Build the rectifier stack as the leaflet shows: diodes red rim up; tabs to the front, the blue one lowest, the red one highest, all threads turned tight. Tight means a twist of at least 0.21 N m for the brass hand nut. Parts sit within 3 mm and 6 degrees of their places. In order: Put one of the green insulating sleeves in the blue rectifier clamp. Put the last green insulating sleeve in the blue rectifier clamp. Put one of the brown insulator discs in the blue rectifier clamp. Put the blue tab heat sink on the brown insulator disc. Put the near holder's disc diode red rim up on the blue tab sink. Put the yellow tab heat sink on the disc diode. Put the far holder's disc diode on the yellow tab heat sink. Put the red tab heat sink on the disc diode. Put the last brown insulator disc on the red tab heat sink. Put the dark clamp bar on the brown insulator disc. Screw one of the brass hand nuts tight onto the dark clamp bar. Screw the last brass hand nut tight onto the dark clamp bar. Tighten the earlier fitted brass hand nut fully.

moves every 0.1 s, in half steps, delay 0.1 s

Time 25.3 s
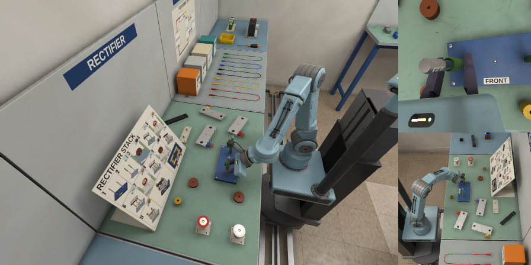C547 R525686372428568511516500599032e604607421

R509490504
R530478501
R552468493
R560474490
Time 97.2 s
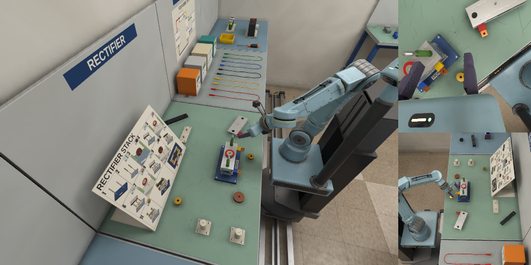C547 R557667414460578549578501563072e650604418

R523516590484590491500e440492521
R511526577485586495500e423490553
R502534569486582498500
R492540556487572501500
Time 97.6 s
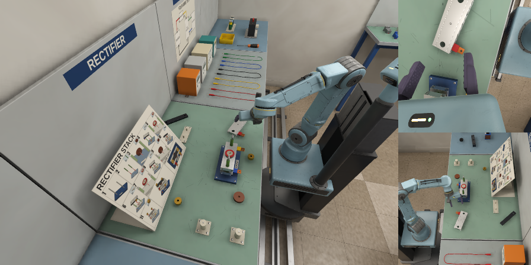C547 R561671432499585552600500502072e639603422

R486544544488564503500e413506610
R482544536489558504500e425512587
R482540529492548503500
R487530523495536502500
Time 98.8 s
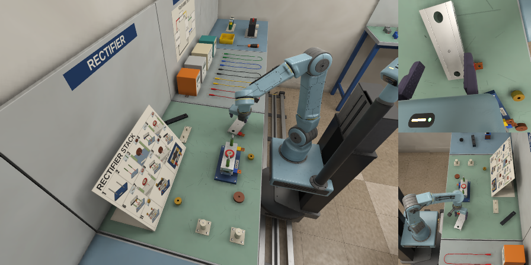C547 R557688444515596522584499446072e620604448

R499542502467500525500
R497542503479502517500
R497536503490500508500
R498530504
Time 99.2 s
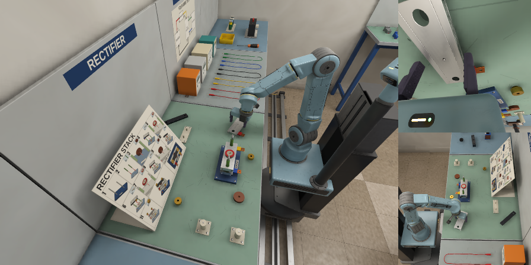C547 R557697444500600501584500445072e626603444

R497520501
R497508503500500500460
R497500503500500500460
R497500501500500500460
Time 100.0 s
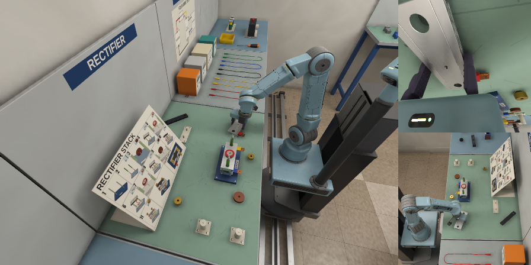C547 R556700445500600500584500446055e624604449

R500500500
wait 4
R500488500
R500474500
R494452493500498500500
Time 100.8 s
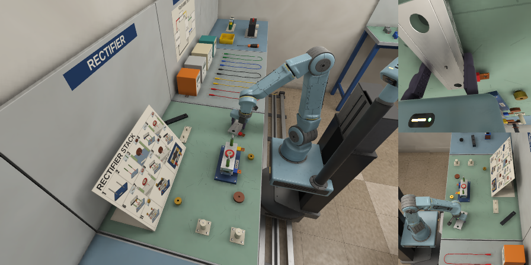C547 R556700445500600500584500446055e624603448

R489428486500496500500
R483410475500492500500
R480404467500488500500
R477400463500486500500
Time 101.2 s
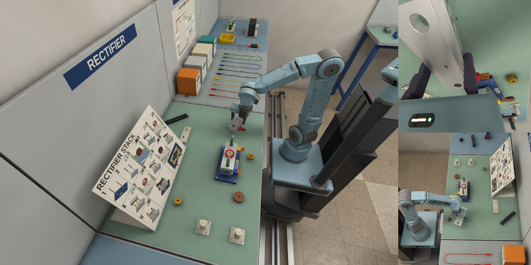C547 R554685442500600500586500449055e629602437

R475396462500486500500
R473402459500486500500
R469412453500486500500
R465434447500488500500e457506571
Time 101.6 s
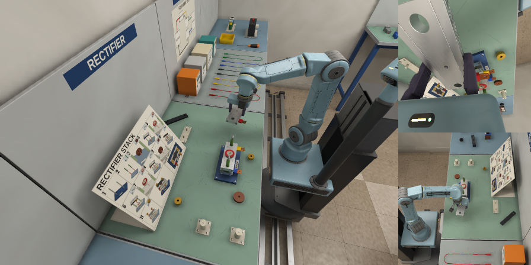C547 R549664433500600500591500458055e630602435

R464460444500488500500e439514582
R459484440499488502500e420522580
R457500430499490502500e407530559
R454512427500490500500e403532530
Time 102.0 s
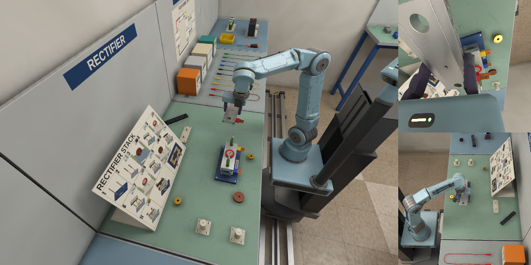C547 R541654421500600500594500467055e617605451

R453522424500488500500
R456524427499488502500
R465520442499492502500
R479512464499494502500
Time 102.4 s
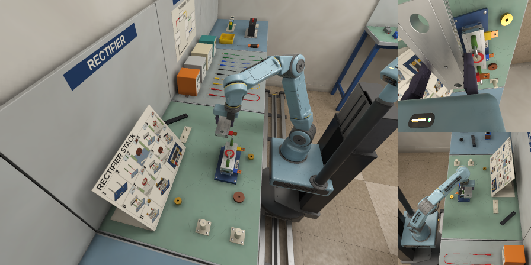C547 R531658405500600500597500474055e597612453

R491506485
hold
hold
hold
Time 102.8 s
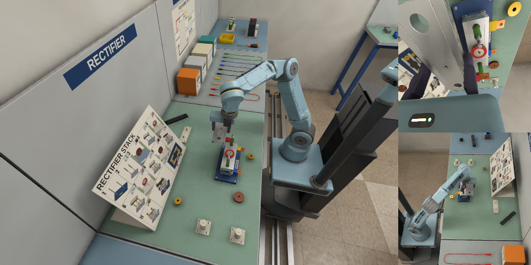C547 R528660400500600500597500477055e592614451

hold
R508498488
R514500474
R523502460
R525502454500502500500
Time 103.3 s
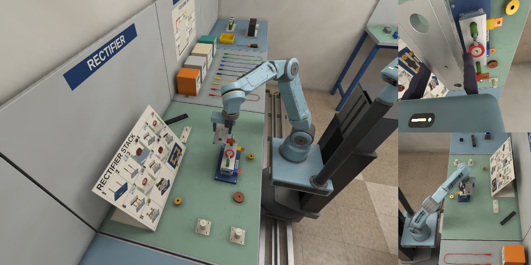C547 R530660397500600500597500477055e592614450

R529502451
R528504453
R523508460e494504489
R517514468
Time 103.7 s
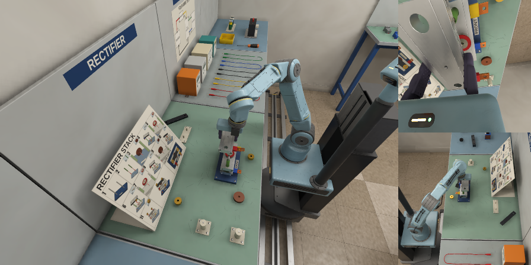C547 R536661387500600500597500476055e592613446

R510522483
R505526494
R500530500
R499530502
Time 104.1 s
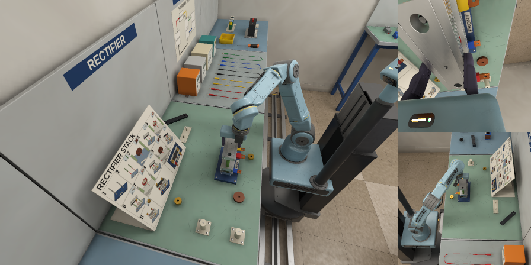C547 R538666383500600500597500476055e591614445

R500524500
R500518500
R500508500
hold
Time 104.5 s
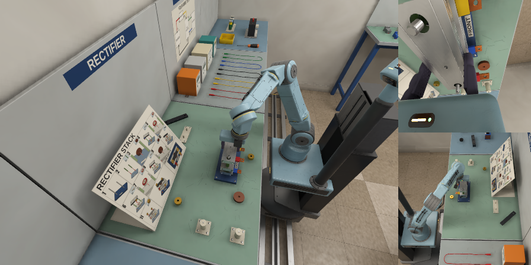C547 R538672383500600500597500476055e589615446

hold
R500510500
R500522500
R500526500
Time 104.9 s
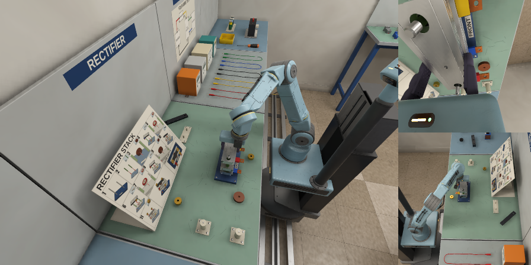C547 R538673383500600500597500476055e589615446

R502520501
R500510500
hold
R500500500
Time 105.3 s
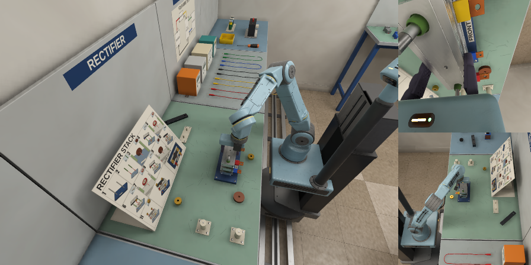C547 R538678383500600500597500476055e588616447

hold
hold
R500502500
hold
R500504500
hold
hold
R500498500500500500500
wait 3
R500500500500500500513
hold
hold
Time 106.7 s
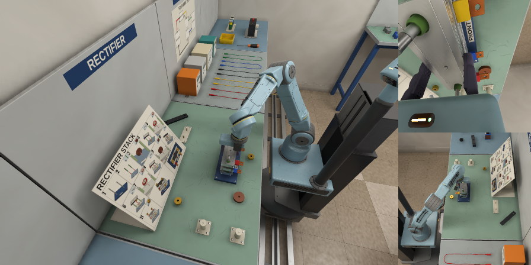C547 R538678383500600500597500476056e588616447

hold
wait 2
R503500499
R505494498
R505474498501498498500
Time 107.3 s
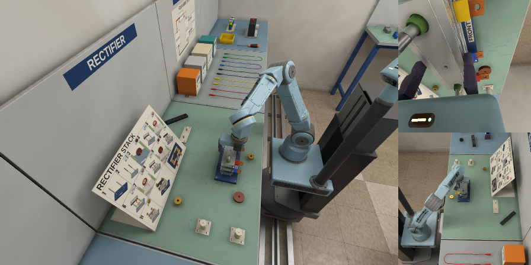C547 R538678383500600500597500476068e588616447

R503452497503492499493
R503436493512474499500
R504430486521452498500
R504442476524440500500
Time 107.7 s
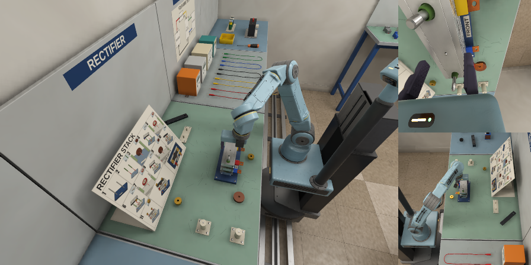C547 R539669382500600504599500485061e590614444

R508456464526436501500
R510474450528434506500
R508488440526432510500
R509504442525432513500e495506454
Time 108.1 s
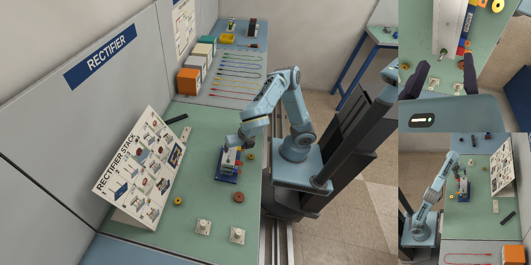C547 R541659374493597521595500532061e589615431

R506520448522434514500
R504536453520434518500
R502550457519430522500
R500562461514428526500e496502509
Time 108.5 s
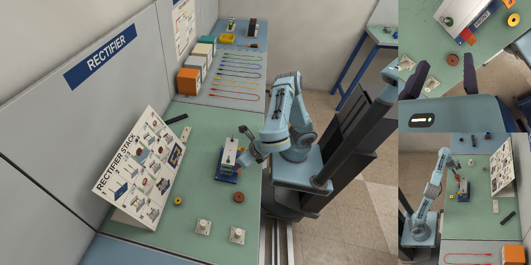C547 R542662362469591529567500574061e589616424

R499568462512428527500e487504518
R498570466507428527500e485506524
R500566467503432528500e485506524
R503554475499448522500e485508519
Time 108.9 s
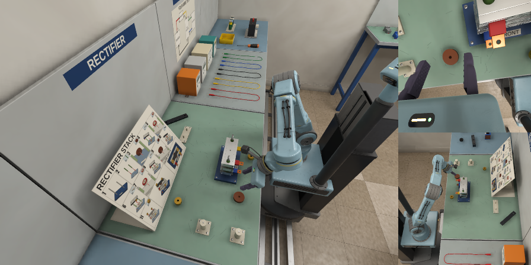C547 R542677354439579512519500598061e587617426

R504538482499464513500e484508515
R501518492499480506500
R499504497
hold
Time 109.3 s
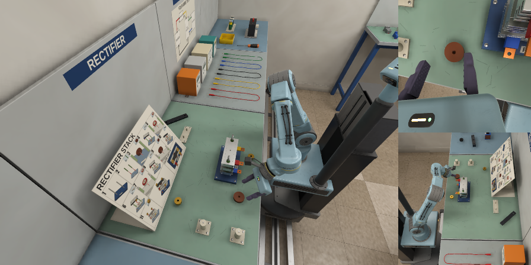C547 R542685350430571493489500599061e584618429

hold
R497514501
R494528499
R491540496
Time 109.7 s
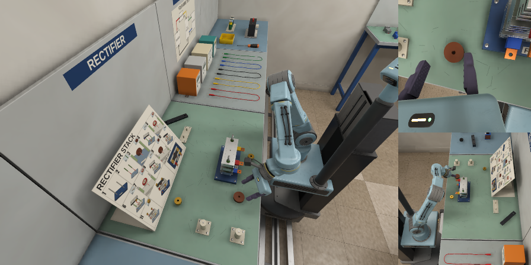C547 R542687350430571492489500599061e583618429

R489546495
R485542495
R483532494
R485522495
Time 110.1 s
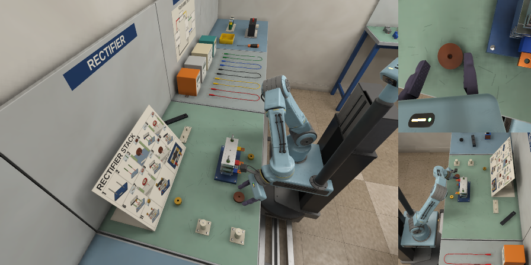C547 R539696349430571492489500599061e578622426

R486516496
R491508496e486512498
R498502495
hold
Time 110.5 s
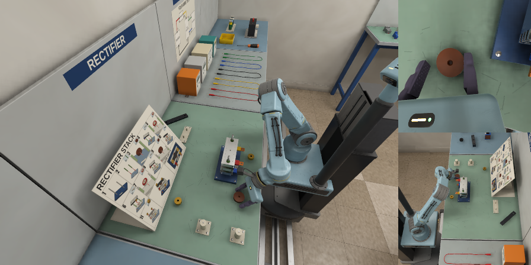C547 R536699348430571492489500599061e575625424

hold
R500498500500500500460
R500500500500500500460
R500500500500500500460
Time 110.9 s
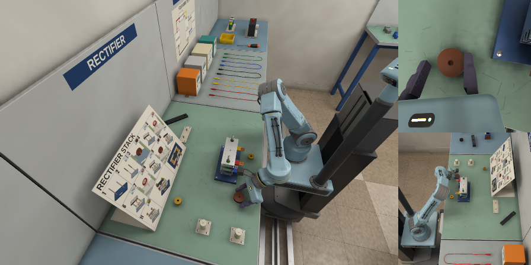C547 R537699347430571492489500599055e575625424

R500500500500500500460
R500500500500500500490
R500500500500500500490
R500500500500500500490
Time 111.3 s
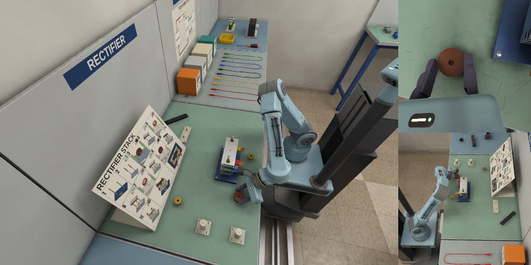C547 R536699347430571492489500599044e575625424

hold
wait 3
R500488500
R499474502
R502452510500504500500
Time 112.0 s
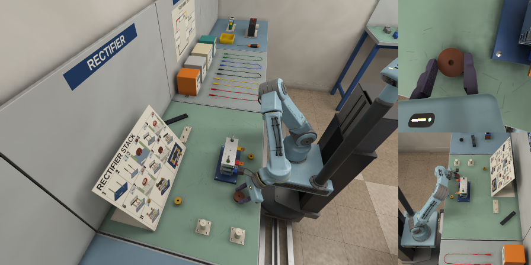C547 R536697347430571492489500599044e575625424

R502434521500508500500
R506414536500510500500e551462538
R504404548500514500500e561458545
R507406558500516500500e570456545
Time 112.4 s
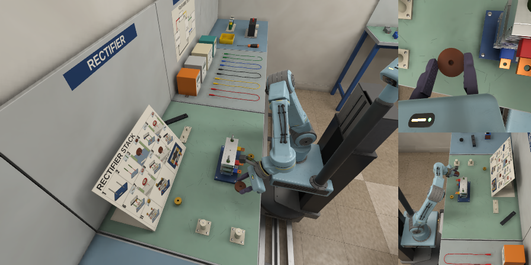C547 R537681353430571496495500600044e583618430

R509418563500516500500e572460544
R509444572500514500500e570468545
R511470577500512500500e572472539
R509490577502512501500e561480539
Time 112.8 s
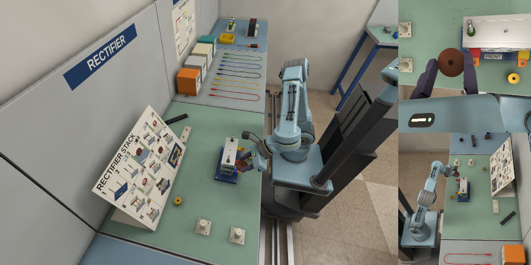C547 R539666368430571504506500600044e599610440

R510498575500510500500e530494551
R508502570500510500500e505504562
R508500565500510500500e512502551
R508500550
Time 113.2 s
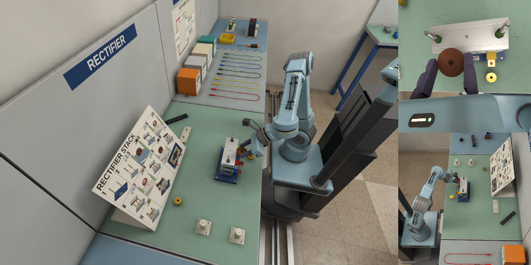C547 R541666384430571509513500599044e607608451

R505500528500504500500
hold
hold
hold
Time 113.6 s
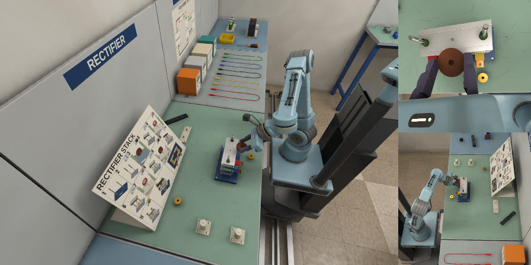C547 R542666389430571511516500599044e609608456

R484504501
R470508504
R458512505
R454516505
